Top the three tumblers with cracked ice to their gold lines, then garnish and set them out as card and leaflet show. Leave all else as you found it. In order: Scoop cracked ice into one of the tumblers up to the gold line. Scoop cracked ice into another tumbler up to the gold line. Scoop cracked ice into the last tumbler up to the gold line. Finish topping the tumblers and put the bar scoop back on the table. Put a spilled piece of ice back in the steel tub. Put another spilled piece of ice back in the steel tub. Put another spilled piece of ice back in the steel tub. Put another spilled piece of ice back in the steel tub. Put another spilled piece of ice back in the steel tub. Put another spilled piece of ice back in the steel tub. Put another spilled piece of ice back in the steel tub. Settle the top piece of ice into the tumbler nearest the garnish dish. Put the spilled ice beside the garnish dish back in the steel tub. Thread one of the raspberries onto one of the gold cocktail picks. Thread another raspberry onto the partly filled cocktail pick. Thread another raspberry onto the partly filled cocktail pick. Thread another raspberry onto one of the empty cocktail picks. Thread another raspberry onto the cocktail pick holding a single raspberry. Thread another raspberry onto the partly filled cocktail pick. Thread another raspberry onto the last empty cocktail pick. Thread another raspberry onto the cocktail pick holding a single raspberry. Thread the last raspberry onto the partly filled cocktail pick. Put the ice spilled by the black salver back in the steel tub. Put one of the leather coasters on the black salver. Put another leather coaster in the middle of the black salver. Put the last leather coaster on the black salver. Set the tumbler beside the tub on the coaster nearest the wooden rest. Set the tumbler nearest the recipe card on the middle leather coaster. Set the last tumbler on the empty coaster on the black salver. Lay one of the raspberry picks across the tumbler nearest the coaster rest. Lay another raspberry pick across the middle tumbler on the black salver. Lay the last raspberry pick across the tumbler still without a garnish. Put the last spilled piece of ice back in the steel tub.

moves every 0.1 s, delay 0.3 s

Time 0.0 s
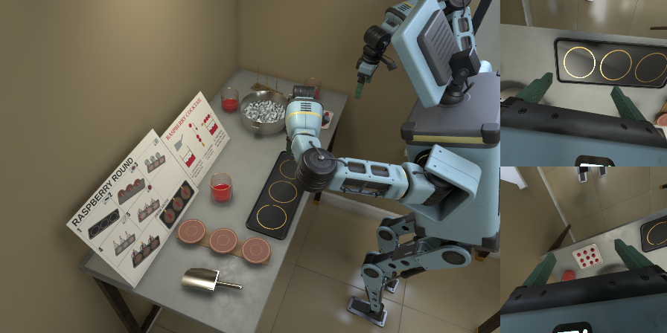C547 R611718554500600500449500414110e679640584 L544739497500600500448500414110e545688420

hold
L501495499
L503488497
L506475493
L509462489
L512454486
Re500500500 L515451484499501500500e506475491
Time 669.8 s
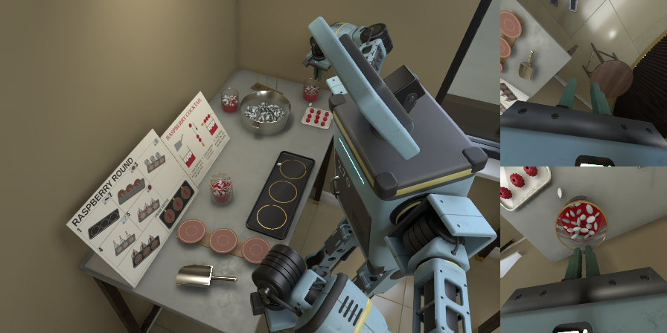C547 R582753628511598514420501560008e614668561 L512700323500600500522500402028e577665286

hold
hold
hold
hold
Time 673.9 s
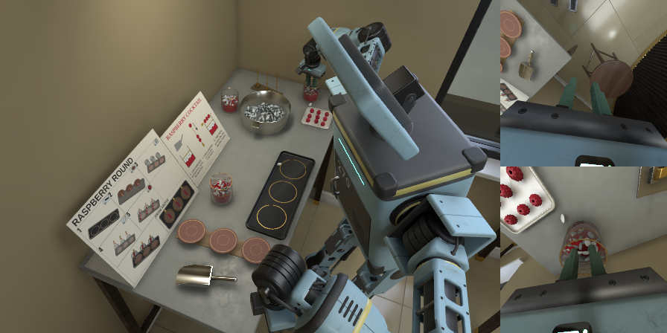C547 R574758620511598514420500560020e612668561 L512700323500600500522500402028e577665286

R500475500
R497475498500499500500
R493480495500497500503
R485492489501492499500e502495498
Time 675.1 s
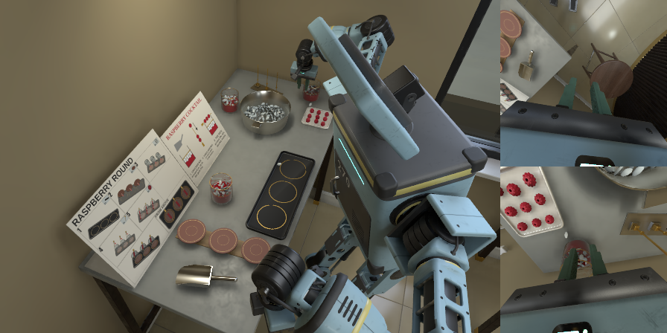C547 R562752608508597521406500535023e613660559 L512700323500600500522500402028e577665286

R518503498501493500500e504486494
R509501500e499490498
R503501501500499500500
hold
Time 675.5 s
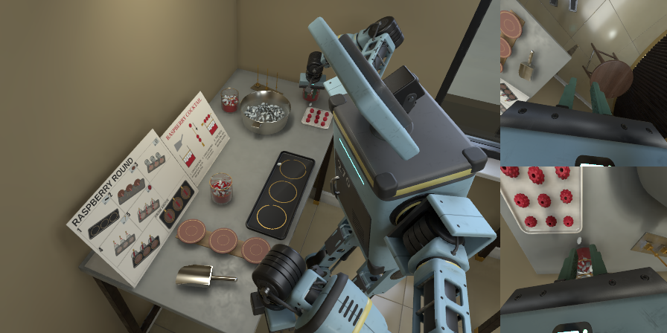C547 R570761603503596526401500512023e619659555 L512700323500600500522500402028e577665286

hold
R499496500e497495499
R498494500e494491499
R499499501e492492502
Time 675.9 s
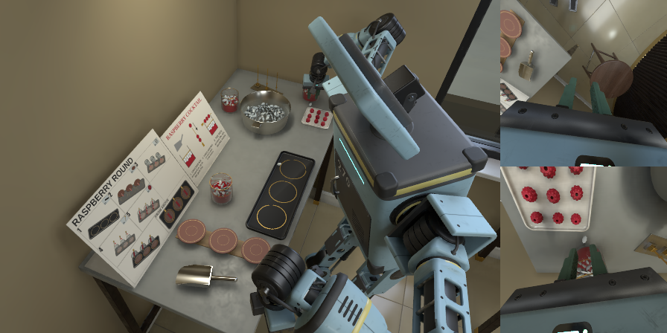C547 R573761602502596527400500507023e619657555 L512700323500600500522500402028e577665286

R499505502e492497504
R500509504e493502505
R500512503
R500513503
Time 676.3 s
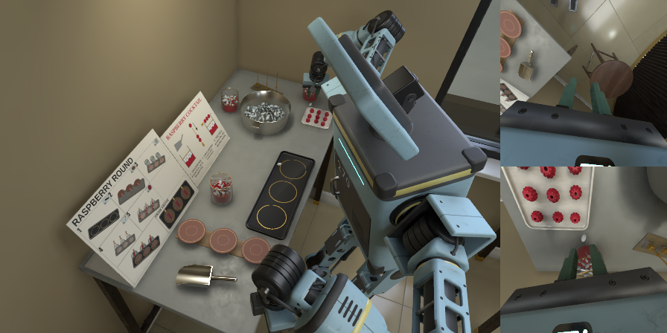C547 R573760602502596527400500507023e617654555 L512700323500600500522500402028e577665286

R500513504
R500513504
R500512503
R500510502
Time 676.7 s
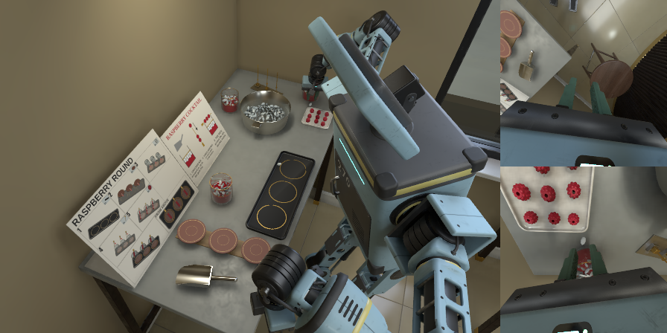C547 R573765604502596527400500507023e614656557 L512700323500600500522500402028e577665286

R500507502
R500504501
hold
hold
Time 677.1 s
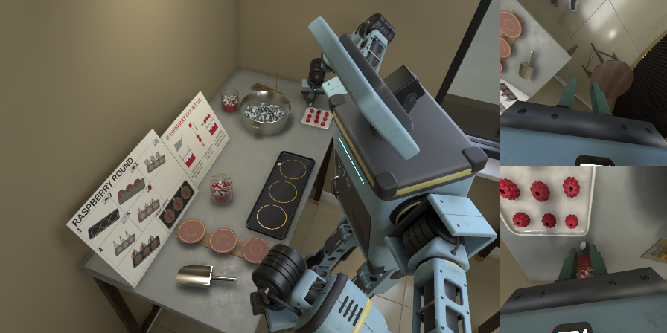C547 R573770605502596527400500507023e611659560 L512700323500600500522500402028e577665286

hold
R500501501
R500502501
R500504500
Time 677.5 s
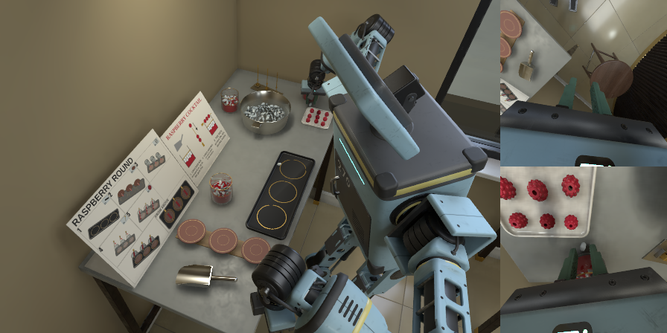C547 R573771606502596527400500507023e611660560 L512700323500600500522500402028e577665286

R500504501
R500504501e502505501
R500504501
R501504501
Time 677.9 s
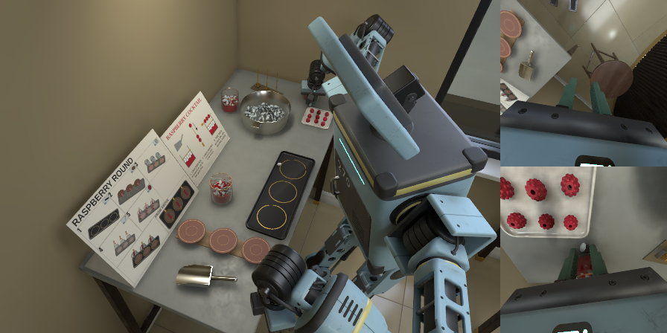C547 R573772606502596527400500507023e610661560 L512700323500600500522500402028e577665286

R500504500
R500504500
R500504500
R500504500
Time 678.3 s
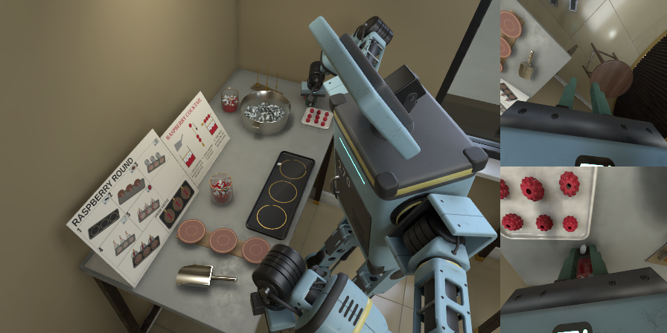C547 R573774606502596527400500507023e611662561 L512700323500600500522500402028e577665286

R500500500
hold
hold
hold
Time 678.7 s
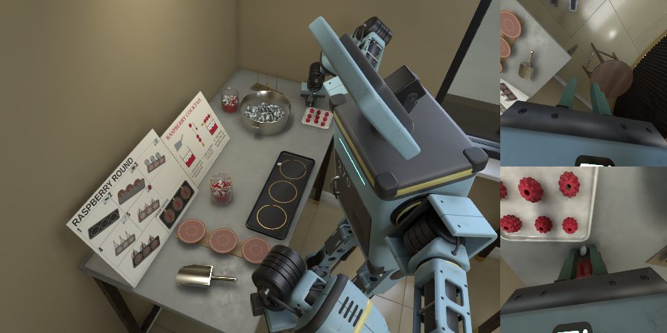C547 R573775606502596527400500507023e610663561 L512700323500600500522500402028e577665286

hold
hold
hold
hold
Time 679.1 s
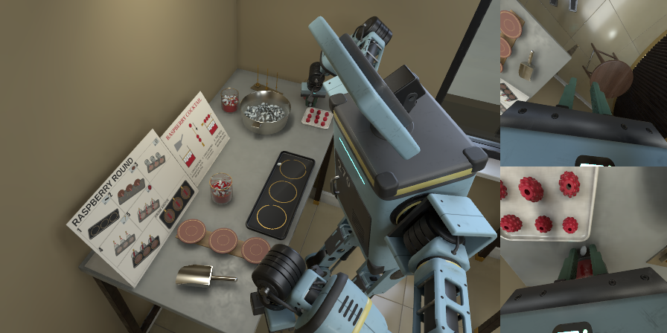C547 R573775606502596527400500507023e610663561 L512700323500600500522500402028e577665286

hold
R500500500500500500497
hold
R500500500500500500497
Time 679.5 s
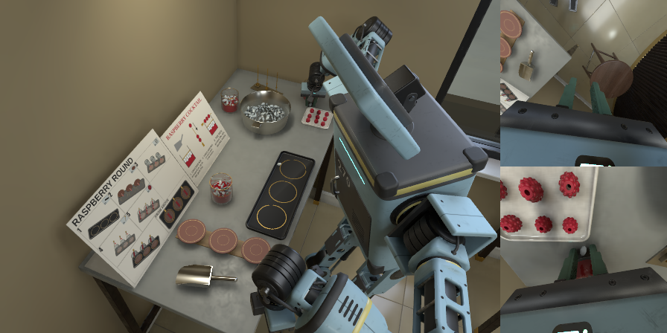C547 R573775606502596527400500507023e610663561 L512700323500600500522500402028e577665286

hold
R500500500500500500497
hold
R500500500500500500497
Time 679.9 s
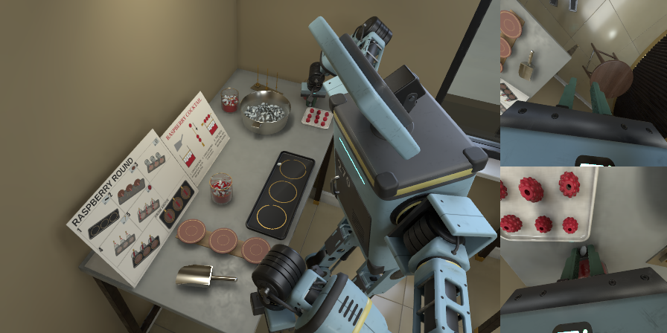C547 R573775606502596527400500507017e610663561 L512700323500600500522500402028e577665286

hold
R500500500500500500497
hold
hold
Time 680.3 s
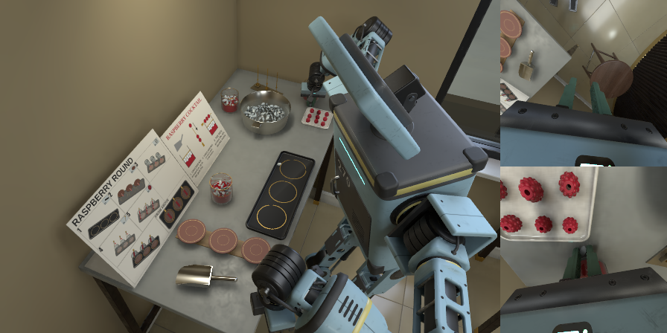C547 R573775606502596527400500507012e610663561 L512700323500600500522500402028e577665286

hold
hold
hold
hold
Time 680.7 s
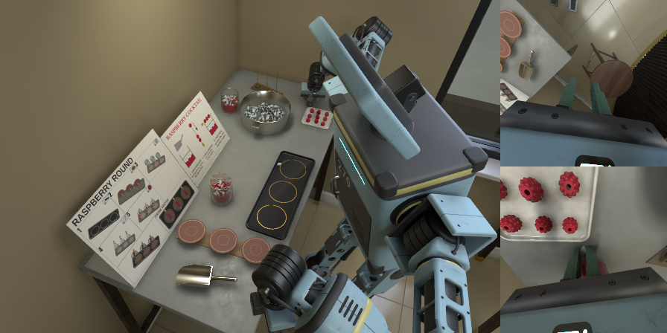C547 R573775606502596527400500507011e610663561 L512700323500600500522500402028e577665286

hold
hold
hold
hold
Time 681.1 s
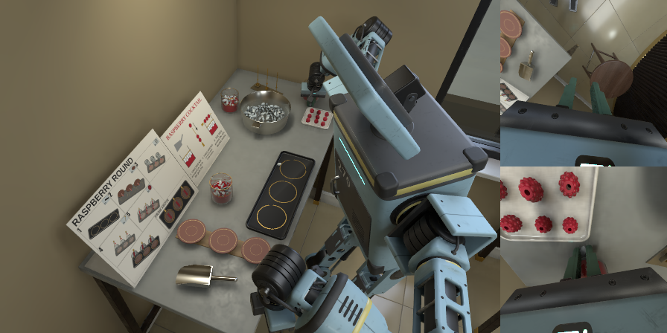C547 R573775606502596527400500507011e610663561 L512700323500600500522500402028e577665286

hold
hold
hold
hold
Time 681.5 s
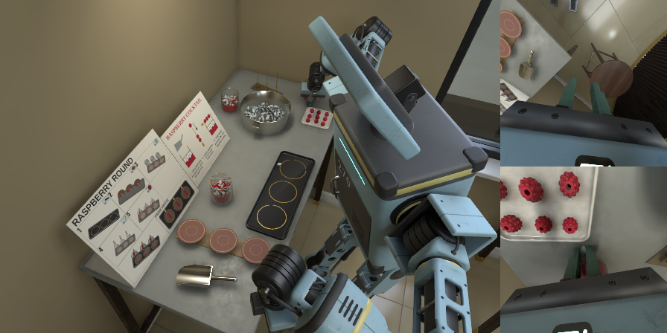C547 R573775606502596527400500507011e610663561 L512700323500600500522500402028e577665286

hold
hold
hold
hold
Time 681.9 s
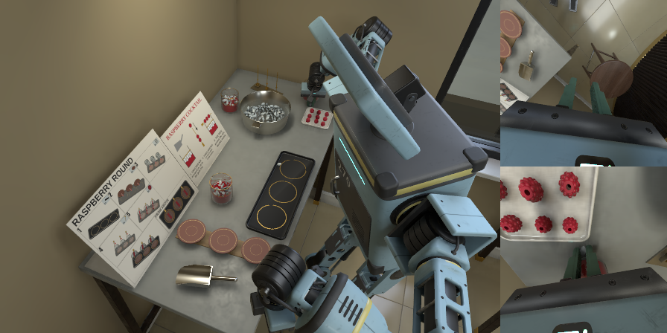C547 R573775606502596527400500507011e610663561 L512700323500600500522500402028e577665286

hold
hold
hold
hold
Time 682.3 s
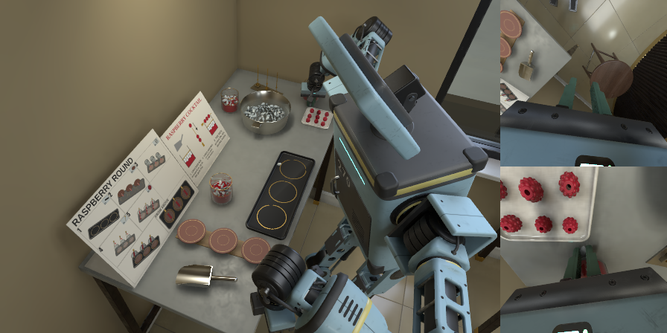C547 R573775606502596527400500507011e610663561 L512700323500600500522500402028e577665286

hold
hold
hold
hold
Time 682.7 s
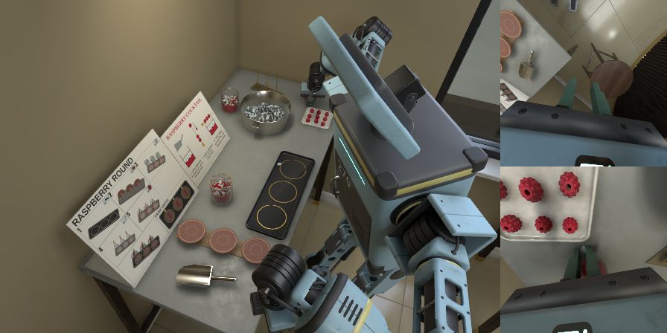C547 R573775606502596527400500507011e610663561 L512700323500600500522500402028e577665286

hold
hold
hold
hold
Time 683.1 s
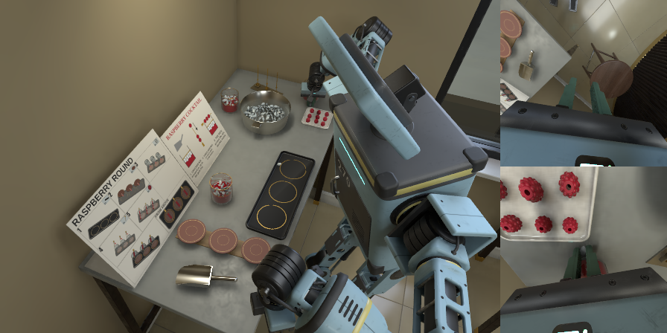C547 R573775606502596527400500507011e610663561 L512700323500600500522500402028e577665286

hold
hold
hold
hold
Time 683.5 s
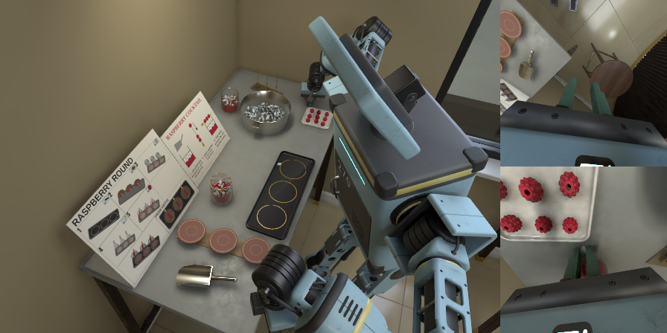C547 R573775606502596527400500507011e610663561 L512700323500600500522500402028e577665286

hold
hold
hold
hold
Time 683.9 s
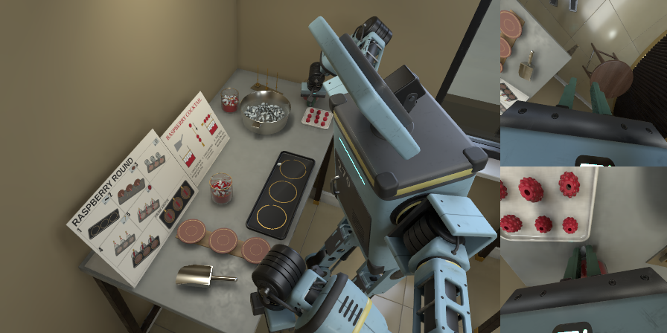C547 R573775606502596527400500507011e610663561 L512700323500600500522500402028e577665286

hold
hold
hold
hold
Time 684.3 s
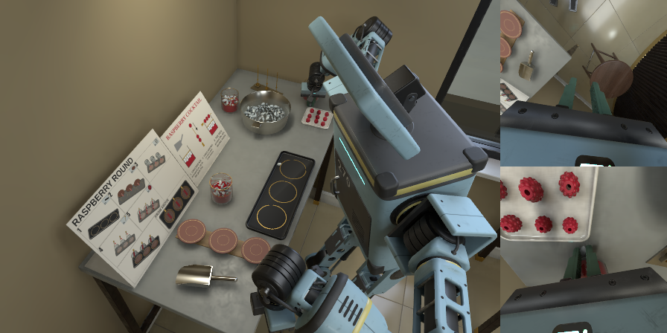C547 R573775606502596527400500507011e610663561 L512700323500600500522500402028e577665286

hold
hold
hold
hold
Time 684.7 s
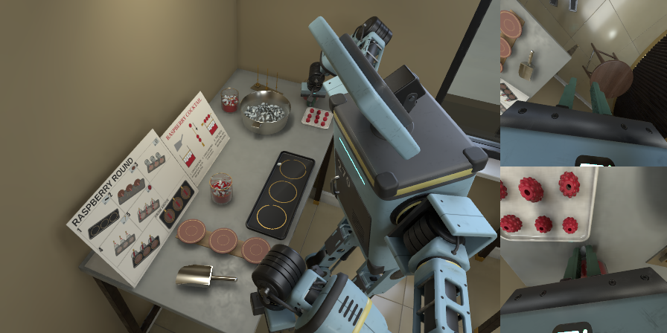C547 R573775606502596527400500507011e610663561 L512700323500600500522500402028e577665286

hold
hold
hold
hold
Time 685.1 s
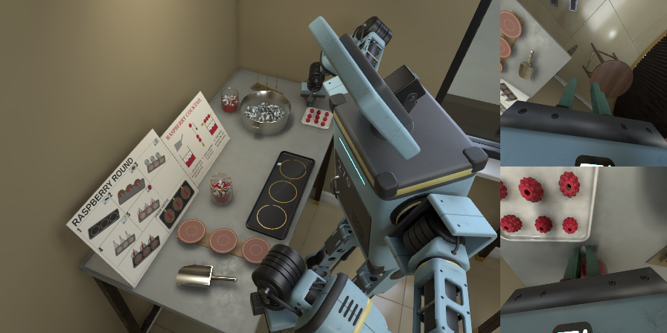C547 R573775606502596527400500507011e610663561 L512700323500600500522500402028e577665286

hold
hold
hold
hold
